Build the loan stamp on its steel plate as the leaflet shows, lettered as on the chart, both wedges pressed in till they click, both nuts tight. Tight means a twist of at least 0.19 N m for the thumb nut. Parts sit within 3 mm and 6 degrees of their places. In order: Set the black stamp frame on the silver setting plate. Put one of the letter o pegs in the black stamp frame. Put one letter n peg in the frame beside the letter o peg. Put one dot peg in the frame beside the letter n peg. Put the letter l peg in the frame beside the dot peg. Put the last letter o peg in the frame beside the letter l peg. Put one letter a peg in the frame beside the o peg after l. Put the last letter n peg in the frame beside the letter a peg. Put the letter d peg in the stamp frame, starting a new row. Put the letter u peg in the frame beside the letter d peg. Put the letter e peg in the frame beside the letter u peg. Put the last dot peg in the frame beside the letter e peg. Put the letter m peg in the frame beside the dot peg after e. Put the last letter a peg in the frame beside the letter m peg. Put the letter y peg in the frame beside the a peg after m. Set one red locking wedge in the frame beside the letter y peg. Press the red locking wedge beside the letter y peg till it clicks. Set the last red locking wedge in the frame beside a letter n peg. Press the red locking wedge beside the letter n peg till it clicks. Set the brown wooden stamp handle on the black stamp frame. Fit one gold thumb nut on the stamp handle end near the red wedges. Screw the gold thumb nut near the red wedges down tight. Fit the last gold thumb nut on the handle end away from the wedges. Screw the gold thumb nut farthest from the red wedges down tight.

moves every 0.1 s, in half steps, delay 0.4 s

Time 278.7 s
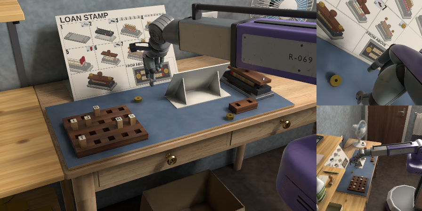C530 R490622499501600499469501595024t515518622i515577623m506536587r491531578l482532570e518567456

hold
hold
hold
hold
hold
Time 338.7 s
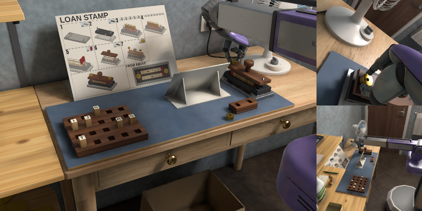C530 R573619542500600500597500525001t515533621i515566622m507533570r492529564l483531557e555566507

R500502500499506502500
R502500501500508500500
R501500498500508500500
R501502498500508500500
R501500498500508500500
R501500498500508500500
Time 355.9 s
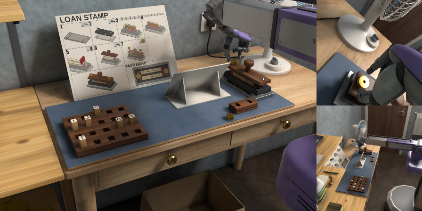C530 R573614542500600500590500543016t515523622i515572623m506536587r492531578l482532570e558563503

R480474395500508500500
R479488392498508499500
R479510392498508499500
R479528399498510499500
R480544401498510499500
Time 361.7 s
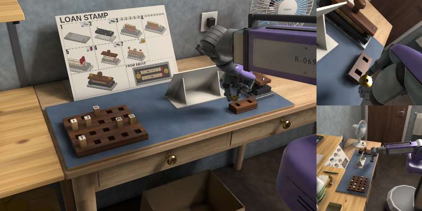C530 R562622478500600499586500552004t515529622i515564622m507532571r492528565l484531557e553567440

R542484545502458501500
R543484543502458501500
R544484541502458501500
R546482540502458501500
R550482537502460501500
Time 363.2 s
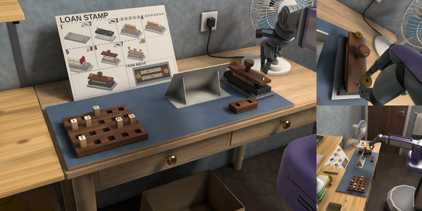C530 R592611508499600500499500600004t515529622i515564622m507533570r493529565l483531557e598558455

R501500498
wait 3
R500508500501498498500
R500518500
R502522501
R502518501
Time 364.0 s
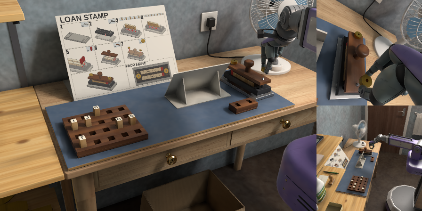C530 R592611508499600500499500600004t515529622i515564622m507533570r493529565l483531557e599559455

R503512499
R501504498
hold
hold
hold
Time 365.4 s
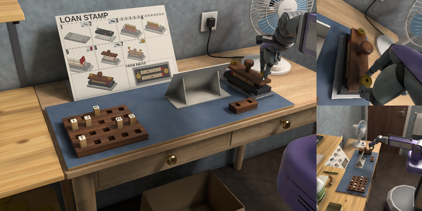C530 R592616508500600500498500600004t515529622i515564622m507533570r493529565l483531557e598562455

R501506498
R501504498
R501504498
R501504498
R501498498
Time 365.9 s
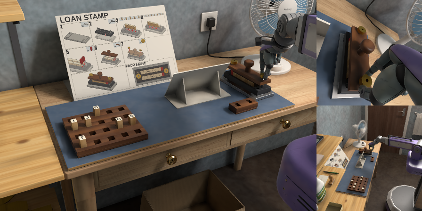C530 R592617508501600500499500600004t515529622i515564622m507533570r493529565l483531557e598563456

hold
hold
hold
hold
hold
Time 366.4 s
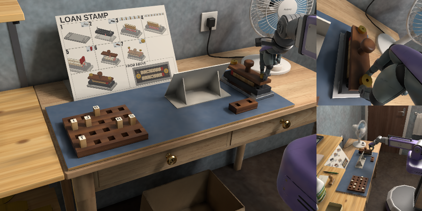C530 R592618508500600500499500600004t515529622i515564623m507533570r493529565l483531557e598564456

hold
R500500500500508500500t502511496i502488497r499500498
R500500500501522503500
R501498498501532503500
R503498499500536500500
R500500500500538500500
R500500500500538500500
R501500498500554500500
R503500499498582499500t503511497i501489498
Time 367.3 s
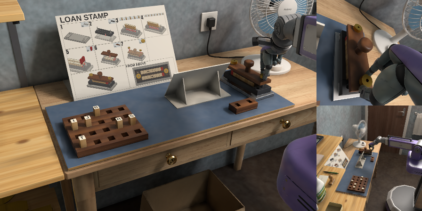C530 R592618508499600500511500599004t515529621i516564622m507533570r492529564l483531557e596564455

R503500499498604499500
R502500501499610497500i501488497
R500500500499612497500
R501500498498612499500
R501500498498612499500
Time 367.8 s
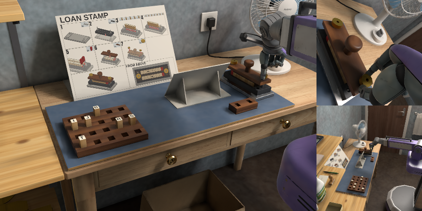C530 R592618508499600500553501585004t515529621i516565623m507533570r492529564l483531557e586564458

R501500498498610499500
R500500500496584498500
R500498500496544500500
hold
hold
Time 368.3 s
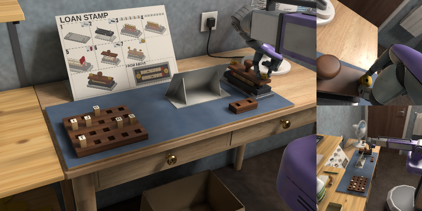C530 R593618508499600501600501506005t516528622i516564622m507533570r492529564l483531557e572564478

Rt501511497
R500498500500496500500t501505499i501495499r500500499
R498496499500486500500t500499500i500501500r500500501l501500500
R498496499502450501500r499500500l499500500
R501498498502414501500t500499500r500500499l499500500
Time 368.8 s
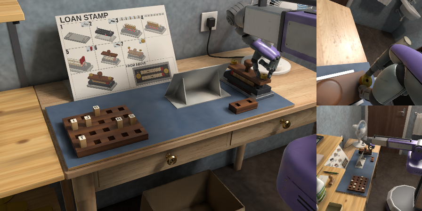C530 R593618508500600500595500468005t516529622i516564622m507533570r492529564l483531557e572565489

R501498498502390501500t500499500i500499500r500500499l501500500
R501498498500384500500t500498500i501500500l501500500
R501498498502386501500t500497500i500502500
R501498498502384501500
R501498498504384502500
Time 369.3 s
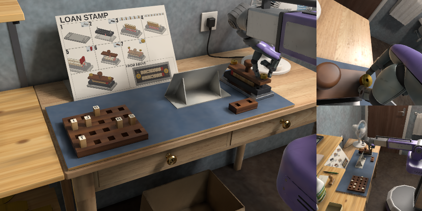C530 R592618508499600500600501508007t516527622i515567623m507533570r492528565l482531556e572564481

R503498499504384502500t500499500m500500501r500500501l500500501
R503498499504388502500
R503496499504390502500t500498500i500501500m500500503r500500503l500499504
R503496499503390503500m500502505r500501506l500500504
R504496502503390503500i500502500m500502509r499501506l500499506
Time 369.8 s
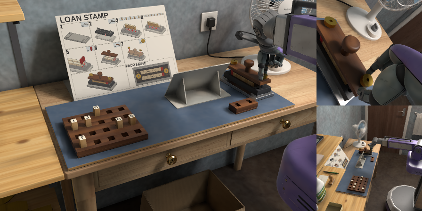C530 R592618508500600498539502592011t516525622i515569623m507533570r492528565l483531556e589564457

R504498502503390503500i500502500m500502506r499501506l500501507
R502498501501386503500t499500500m500500507r499502506l500501507
R500498500501384503500i499502500m500501506
R499496502500384504500m500501506r500501503l500502504
R502496501498386504500i500501500l500501502
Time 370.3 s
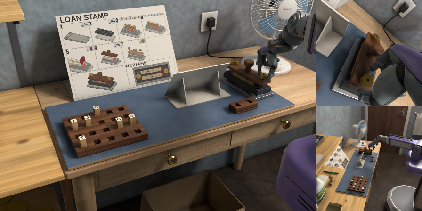C530 R592618508501600499458501591014t516523622i515570623m507534578r492529571l483530562e605564458

R502498501499384502500m499501502l500501502
R502498501497384501500l500500502
R500498500497384501500m500501501
R500498500497386501500
R501498498498390499500
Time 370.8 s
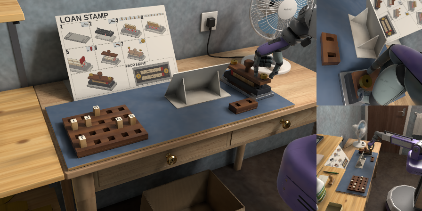C530 R592618508500600501401500515016t515523622i515573623m507535586r491531578l482532569e617564479

R500498500498422499500
R500496500498462499500
hold
hold
hold
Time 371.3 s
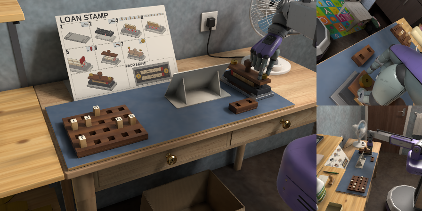C530 R592618508499600501431500428017t515523622i515573623m507537587r491531578l482532570e610565503

Rt500502500
Rt500504500i499498500
Rt500504500
Rt500504500i500498500
Rt500503500i500498500
Rt500503500i500497500
Rt500498500
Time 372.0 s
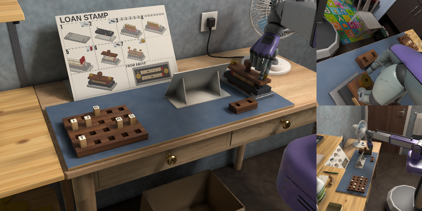C530 R592618508500600500438500422014t515525622i515572623m507537587r491531578l482532570e607565507

Rt500498500i500497500
Ri500497500
Ri500497500
Ri500496499
Ri501495499
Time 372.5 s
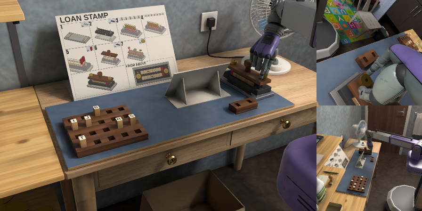C530 R592618508500600500438500422010t515527622i515568623m507537587r491531578l482532570e607565507

Rt501504499i501497499
Rt501509498i501493499m500498497r500499497l501500498
Rt501507498i501494499m500498496r500499496l501499496
Rt500506499m500498496r500499496
R501498498500504500500m500498496r500499496l501499496
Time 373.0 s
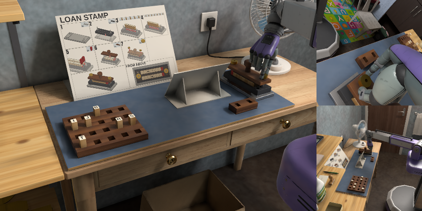C530 R592618508500600500438500422010t515526622i516564622m507537587r491531578l482532570e606565507

R501500498500514500500i500493499m500498496r500499496l501499496
R503500499500528500500m500499496r500499496l501500496
R503500499500546500500t501507498i501493499m500499496r500499496l501500497
R503500499500568500500m500499496r500499496l501500498
R501500498500592500500t502508498i501491498m500499496r500499496l500500497
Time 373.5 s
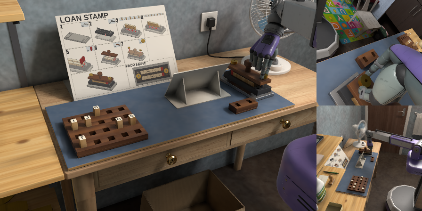C530 R592618508500600500436500423006t515527622i516564622m507534581r491530574l483531565e607565507

R503500499500610500500t503509498i501490498m500499496r500499496
R501500498502618501500t503510497i501489497m500500496r500500496l500500498
R503500499502618501500r500500497
R502500496502618501500m500500497r500500497
R502500496502616501500t504510497
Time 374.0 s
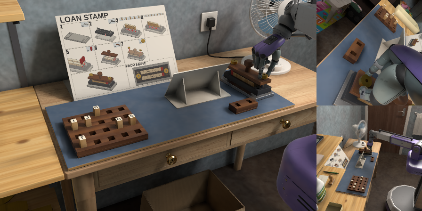C530 R592618508501600499402500478005t513528622i516563622m507532575r492528568l483531559e616565493

R502498496502618501500
R502498496503616499500
R500498496503612499500
R500500496503610499500
R499500497501608498500
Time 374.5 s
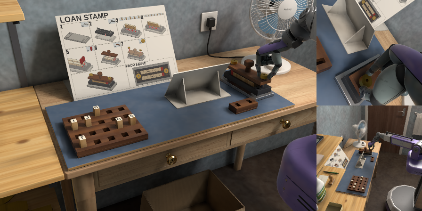C530 R592618508500600499423501563004t514529621i515564622m507532571r492528565l483531557e615564472

R499498497501606498500
R499498497501610498500t503508498r500501498l501501500
R499500497502616496500
R498500499500616496500
R498498499499618497500
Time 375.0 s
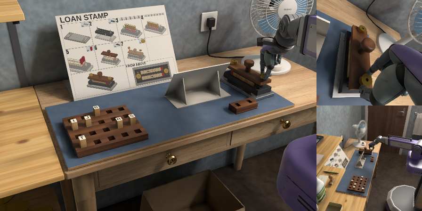C530 R593618508499600499507501600004t515529621i515565622m507532571r492528565l483530557e599564456

R498498499499618497500
R498498499499618497500
R498500499496618498500
R500500500496614498500
R500498500496578498500
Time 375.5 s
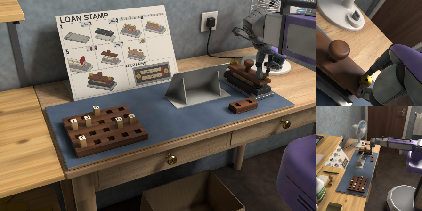C530 R593618508498600501591501540004t515529621i515564622m507532571r492529565l483531556e576564469

hold
R500498500498508499500
hold
hold
R500498500500496500500t501505499i501493499
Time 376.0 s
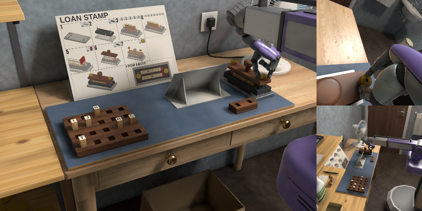C530 R592618508500600500595500469004t515529621i515564622m507532571r492529565l483531556e571565488

R500498500500486500500t500501500i500499500r500500499
R500498500500450500500t500499500i500501500r499500500l499500500
R500498500500412500500r499500500l499500500
R501498498502390501500t500499500r501500500l501500500
R502498496502386501500t500498500i500500499r501500500l501500500
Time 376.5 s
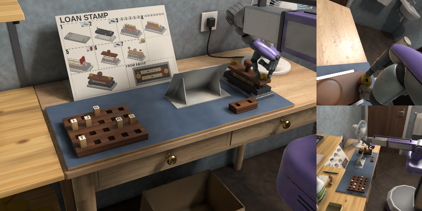C530 R592618508500600500595500469005t515528621i515565623m507532570r492529565l483531556e571565489

R502498496502386501500t500497500i500501500
R501498498502384501500t500498500i500501500
R501498498502386501500
R503498499502384501500
R503496499503388503500
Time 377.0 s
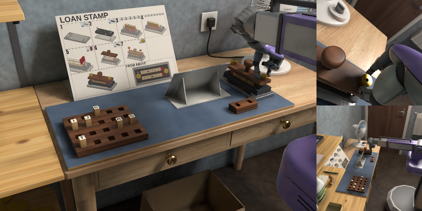C530 R592618508500600499589501545008t515526621i515567622m507532570r493529565l483531556e575564471

R504496500503390503500
R504498500503392503500
R503498499503392503500
R502498501501390503500
R502498501501386503500
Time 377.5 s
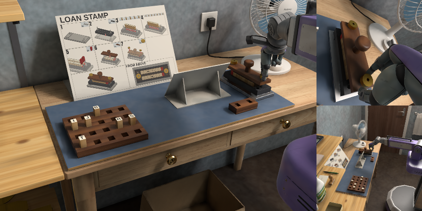C530 R592618508500600498512502599010t515525621i515569623m507532570r493529565l483531556e593564456

R501498503500384504500
R502496501500384504500t500498500i500501500m500500505r499500503l500499504
R502496501498384504500m500500506r499500504l500499505
R500498500497384501500i500502500m500502509r499502509l499500509
R500498500497384501500i500502500l500500505
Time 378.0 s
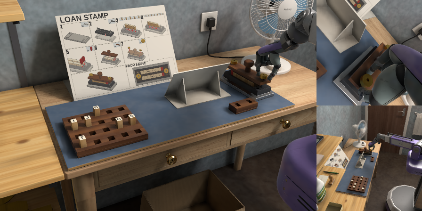C530 R592618508501600500420501561010t515525621i515568622m507532570r493529565l483531556e614564469

R501498498497386501500i500502500r500502506l500500505
R501498498497386501500m500501503r500501503l500502506
R502498501497388501500m500501503r500501503
R500496500497420501500m499501503l500501503
Rm499501503l500501502
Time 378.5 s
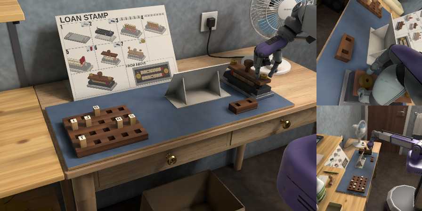C530 R592618508500600501406501467014t515523621i515571623m507534580r492530575l483531565e615565495

Rm500501503l500500502
Rm500501503
R502498501498500499500m500501502
hold
Rm500501501
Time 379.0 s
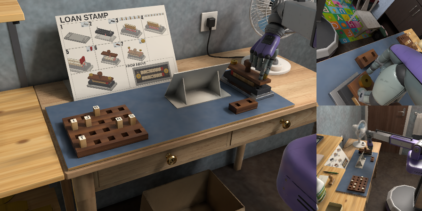C530 R592618508499600500437500422015t515523621i515572623m506535584r492531578l482532569e607565506

Rt500502500
Rt500504500i499498500
hold
Rt500503500
Rt500503500i500498500
hold
